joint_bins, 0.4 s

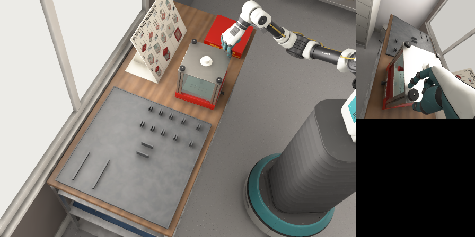R joints 40 47 93 69 -98 -26, 520 -419 237, 0 0 -100, 79 61 0, 11, tips 0 28 125, 30 63 126, 7 45 69, -10 41 62, -22 41 56. Torso joints 342. Base. Camera 940 754 1583, -10 -51 -86, -100 5 8

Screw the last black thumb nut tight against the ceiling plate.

128 128 128 128 128 128 0 137 134 128 123 121 126 128 128 128 128 128 128 128 128 128 128 128 128 128
